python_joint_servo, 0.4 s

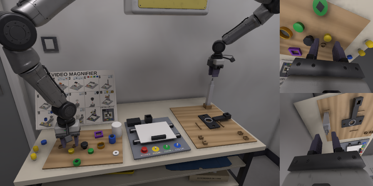R joints -21 81 -40 120 40 -47 -32, 183 -438 254, 0 0 -100, -100 9 0, 30. L joints -43 50 -35 86 10 -25 48, -42 430 63, 0 0 -100, 2 100 0, 41. Torso joints 651. Base. Camera -713 288 584, 88 -24 -41, -25 -97 1
right.servo_j([-0.373, 1.417, -0.705, 2.093, 0.696, -0.814, -0.566])
right.gripper.move(0.030)
left.servo_j([-0.751, 0.868, -0.609, 1.506, 0.166, -0.435, 0.835])
left.gripper.move(0.041)
torso.move(0.651)
base.move(0.000, 0.000, 0.000)

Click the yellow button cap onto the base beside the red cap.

left.servo_j([-0.733, 0.869, -0.622, 1.481, 0.182, -0.421, 0.826])
